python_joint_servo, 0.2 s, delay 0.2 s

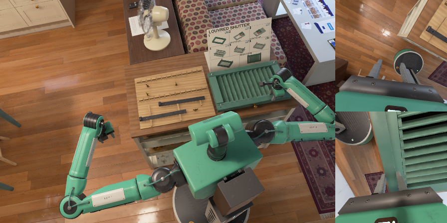R joints 116 117 -112 129 -99 98 -60, 285 -552 110, 0 -2 -100, 96 -28 0, 29. L joints 99 81 -78 122 -78 107 42, 424 419 270, 0 0 -100, -1 -100 0, 52. Torso joints 610. Base. Camera -218 245 1504, 45 -12 -88, -43 -90 -10
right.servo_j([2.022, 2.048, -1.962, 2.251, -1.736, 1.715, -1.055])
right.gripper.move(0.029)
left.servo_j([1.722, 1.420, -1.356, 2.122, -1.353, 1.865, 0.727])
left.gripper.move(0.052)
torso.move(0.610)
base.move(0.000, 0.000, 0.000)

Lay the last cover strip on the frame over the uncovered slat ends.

right.servo_j([2.008, 2.076, -1.968, 2.225, -1.766, 1.696, -1.109])
right.gripper.move(0.000)
